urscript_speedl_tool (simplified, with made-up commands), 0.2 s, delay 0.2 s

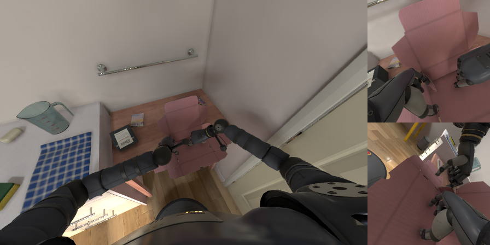R 73 675 365, -7 97 25, -97 0 -26, 40, tips 12 10 124, 14 87 125, 7 44 73, -10 41 64, -21 40 58. L -49 628 316, 30 95 12, 37 0 -93, 37, tips 15 -11 124, 15 -83 125, 6 -44 75, -10 -40 66, -21 -39 60. Base. Head -10 52. Camera 691, 0 79 62, 100 0 0

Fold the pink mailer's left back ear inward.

right: speedl(in_tool([0.000, 0.000, 0.000, 0.00, 0.00, 0.00]), a=5)
right: rq_move(135)
right: set_thumb([0.000, 0.000, 0.000])
right: set_index([0.000, 0.000, 0.000])
right: set_middle([0.000, 0.000, 0.000])
right: set_ring([0.000, 0.000, 0.000])
right: set_little([0.000, 0.000, 0.000])
left: speedl(in_tool([-0.061, -0.020, -0.049, -0.40, 0.58, -0.09]), a=5)
left: rq_move(157)
left: set_thumb([0.000, 0.000, 0.000])
left: set_index([0.000, 0.000, 0.000])
left: set_middle([0.000, 0.000, 0.000])
left: set_ring([0.000, 0.000, 0.000])
left: set_little([0.000, 0.000, 0.000])
set_base([0.000, 0.000, 0.00])
set_head([0.00, 0.00])
